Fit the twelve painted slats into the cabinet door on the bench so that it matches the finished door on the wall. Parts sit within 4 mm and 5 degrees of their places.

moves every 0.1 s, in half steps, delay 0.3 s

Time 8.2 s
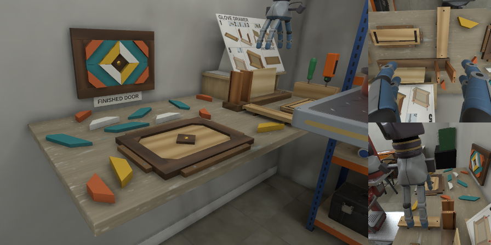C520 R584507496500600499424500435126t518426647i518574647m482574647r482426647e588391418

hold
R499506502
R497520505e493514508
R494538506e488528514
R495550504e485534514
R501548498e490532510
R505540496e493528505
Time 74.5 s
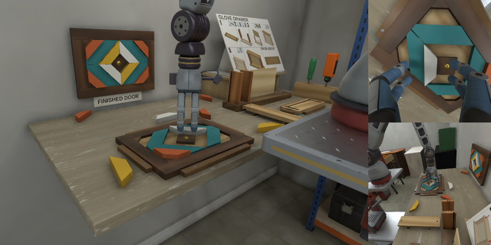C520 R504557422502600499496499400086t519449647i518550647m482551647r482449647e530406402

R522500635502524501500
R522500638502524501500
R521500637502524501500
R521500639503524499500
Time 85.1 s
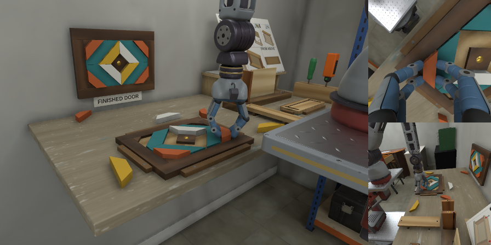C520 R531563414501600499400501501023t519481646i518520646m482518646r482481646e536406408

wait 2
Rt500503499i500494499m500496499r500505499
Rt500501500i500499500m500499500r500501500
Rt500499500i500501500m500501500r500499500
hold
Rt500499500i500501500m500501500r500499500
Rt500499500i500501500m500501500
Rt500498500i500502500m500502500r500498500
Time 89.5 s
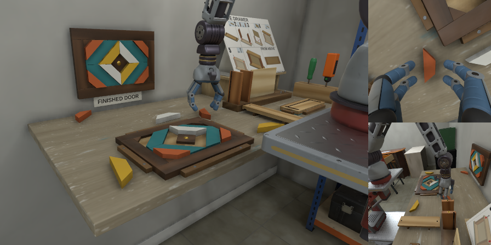C520 R520562469500600500402500480054t518465646i518535647m482535646r482465646e544418428

R500512500t500504500i500495500m500495500r500505500
Rt500504500i500495500m500495500r500505500
Rt500504500i500495500m500496500r500505500
R500500500t500504500i500495500m500496500r500505500
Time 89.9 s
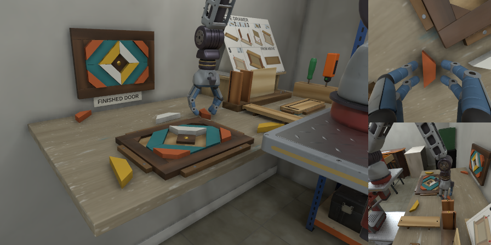C520 R520566469500600500402500480044t518470646i518530647m482530646r482470646e543420429

Rt500504500i500495500m500496500r500505500
Rt500504500i500495500m500496500r500505500
Rt500504500i500495500m500496500r500505500
R500492500t500504500i500495500m500496500r500505500
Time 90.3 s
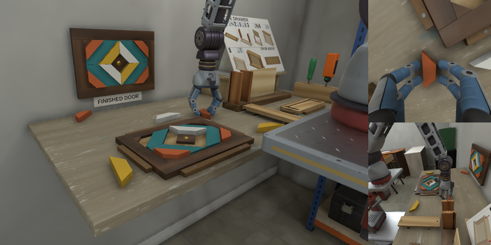C520 R519566469500600500402500480034t518475646i518524647m482525646r482476646e543421429

R500480500t500504500i500495500m500496500r500505500
R500466500t500499500i500500499m500499500r500501500
R499460497t500503499i500494498m500495498r500505498
R492460486t500507497i500488495m500489496r500511495
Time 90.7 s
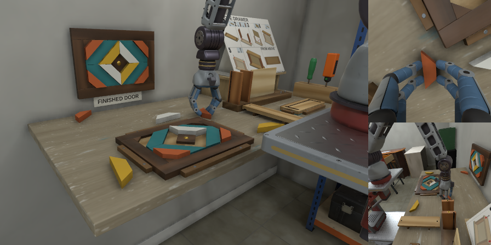C520 R519565469500600500402500480025t518479646i518520647m482521646r482481647e543420429

R481464473500502500500t500511496i500484495m500485495r500515494
R464476447500506500500
R448488422500510500500i500486495m500487496r500513496
R432496401500510500500
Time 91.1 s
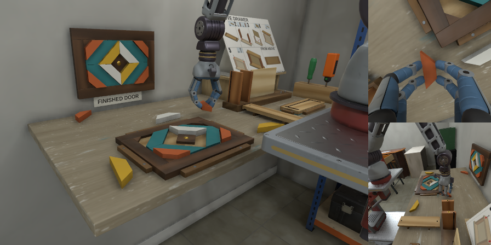C520 R519558467500600500402500480023t518479646i518519646m482520646r482483646e544415425

R427498391498512499500r500512496
R424500387498512499500
R424500387500512500500
R424502387499512502500
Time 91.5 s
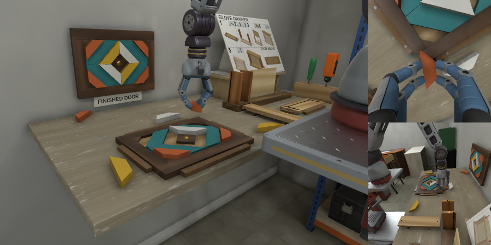C520 R508555452500600500401500486023t518480646i518518646m482519646r482483646e538410416

R424500387499512502500
R425502390497512501500
R426502393497510501500
R437506406499510502500
